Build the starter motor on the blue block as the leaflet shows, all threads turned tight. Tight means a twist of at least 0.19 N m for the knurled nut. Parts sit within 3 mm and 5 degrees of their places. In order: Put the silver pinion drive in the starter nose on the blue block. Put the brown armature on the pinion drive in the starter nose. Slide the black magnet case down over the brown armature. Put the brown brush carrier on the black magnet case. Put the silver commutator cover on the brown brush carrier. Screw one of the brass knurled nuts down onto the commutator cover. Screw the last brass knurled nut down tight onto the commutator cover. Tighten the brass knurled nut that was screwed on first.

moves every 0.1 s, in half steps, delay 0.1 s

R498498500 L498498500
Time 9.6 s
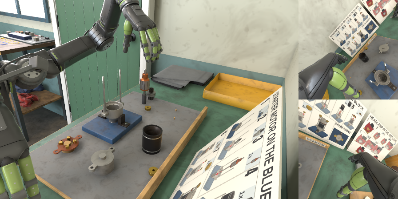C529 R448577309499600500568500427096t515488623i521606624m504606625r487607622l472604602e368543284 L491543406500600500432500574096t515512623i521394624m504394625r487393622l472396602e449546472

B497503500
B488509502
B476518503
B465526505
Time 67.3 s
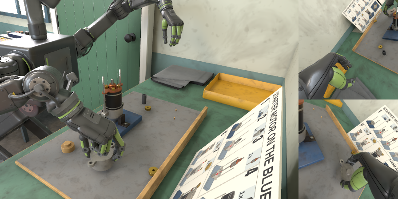C529 R473594350499600500600501499050t516514625i524580626m506580626r490541557l478541552e379569332 L524548484501600501444500583032t515477625i524430625m506429625r490460566l478461559e460523554

R498406549500502500500r499502499e542472504
R498402551e550464508
R496404550500502500500
R496404550500502500500
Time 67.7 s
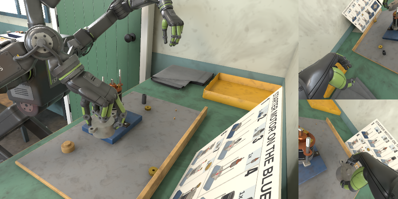C529 R473574359499600500600501498050t515514624i524580625m506580626r490543556l478542551e388563333 L524548484500600501444500583032t515477625i524430625m506429625r490460566l478461559e460523554

R496404552
R498404553500502500500
R499406555
R497416565500502500500e551438535
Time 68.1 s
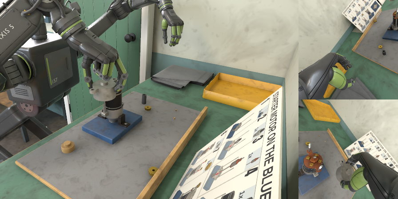C529 R473554370499600500600501496050t515514624i524580625m506580626r490543556l478542551e400553337 L524548484501600500444500583032t515477625i524430625m506429625r490460566l478461559e460523554

R496430577e535432535
R497456590500502500500e523434534
R497490598e519450531
R497528580500502500500e517482516
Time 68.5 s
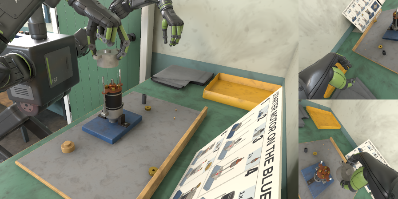C529 R473539387499600500600501495050t515514624i524580625m506580626r490543556l478542551e409539345 L524548484501600500444500583032t515477625i524430625m506429625r490460566l478461559e460523554

R498562543502502500500e505516495
R499570514502502500500
R498556500
R496532499
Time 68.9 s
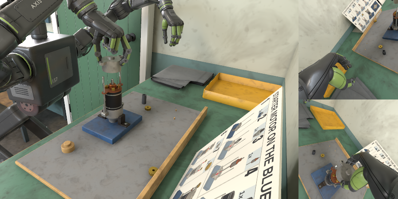C529 R473550398499600500600501493050t515514624i524580625m506580626r490543556l478542551e410540345 L524548484500600500444500583032t515477625i524430625m506429625r490460566l478461559e460523554

hold
hold
hold
hold
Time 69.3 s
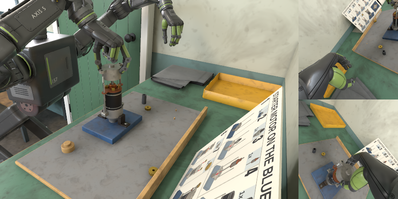C529 R472554398499600500600501493050t515514624i524580625m506580626r490543556l478542551e410542344 L524548484501600500444500583032t515477625i524430625m506429625r490460566l478461559e460523554

hold
R498498500
R499498498
hold
R498498500
hold
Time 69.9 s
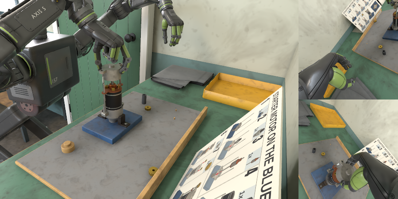C529 R473554398499600500600501493050t515514624i524580625m506580626r490543556l478542551e410542344 L524548484501600500444500583032t515477625i524430625m506429625r490460566l478461559e460523554

hold
R498498500498496500500
R500502500497494497500
R500510500497496497500
R498518501
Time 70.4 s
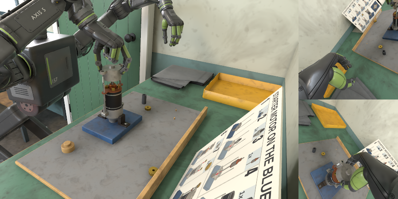C529 R473555398500600499600500496050t515514624i524580625m506580626r490543556l478542551e410543344 L524548484501600500444500583032t515477625i524430625m506429625r490460566l478461559e460523554

R498524501
R498526500
R498526500
R498522501
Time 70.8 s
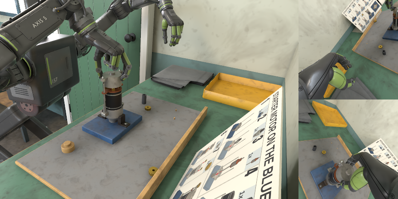C529 R473561398500600498600500496050t515514624i524580625m506580626r490543556l478542551e409545342 L524548484501600500444500583032t515477625i524430625m506429625r490460566l478461559e460523554

R498514501
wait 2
Rt500511499i499495500m500493499
Rt501500500i500499500m500499500
Rt500498500i500502500m500502500
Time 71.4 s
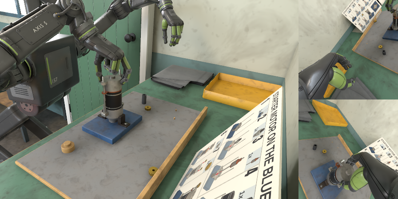C529 R473563398500600498600500496053t515512625i524580626m506581626r490543556l478542551e409547342 L524548484501600500444500583032t515477625i524430625m506429625r490460566l478461559e460523554

Rt500497500i500504500m500504500
Rt500492500i500509500m500508500r500499502l500499501
Ri500506500r501496503l501497503
R498496500t500496500m500503500r500499505l501498505
Rr500499504
